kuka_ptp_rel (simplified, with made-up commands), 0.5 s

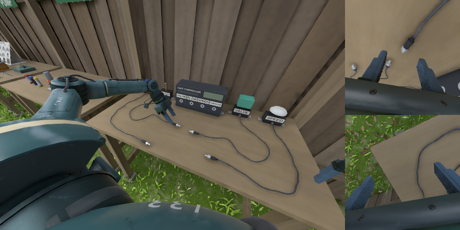R joints 77 55 -71 100 -96 99 -137, 470 -284 982, 0 0 -100, 0 100 0, 110. L joints 85 68 -99 85 117 -59 -62, 507 341 917, 18 -48 -86, 93 36 0, 56. Torso joints 405. Base. Head 35 39. Camera 99 49 1344, 63 45 -63, 58 -82 0

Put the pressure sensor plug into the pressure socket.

R: PTP_REL {A1 0.00, A2 0.03, A3 0.01, A4 0.06, A5 0.01, A6 0.00, A7 0.02}
L: PTP_REL {A1 -5.45, A2 -7.57, A3 1.62, A4 -11.61, A5 3.57, A6 -4.39, A7 -16.37}
L: GRIP(39.7)
